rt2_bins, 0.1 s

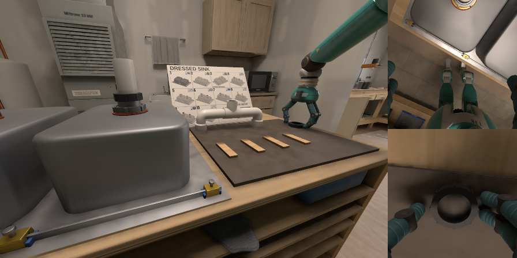R 233 -766 27, 1 0 -100, -94 35 -1, 64, tips 0 -41 146, 12 40 146, -12 40 146. L 468 71 349, 0 0 -100, 0 -100 0, 126, tips 0 75 145, 12 -74 147, -12 -74 147. Base. Head -46 20. Camera 172 -67 195, 65 -67 -34, -72 -70 0

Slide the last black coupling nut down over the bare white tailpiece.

0 128 128 128 128 128 128 134 128 131 128 128 125 128 128 125 128 128 128 128 128 128 128 0 128 128 128 128 128 128 128 128 128 128 128 128 128 128
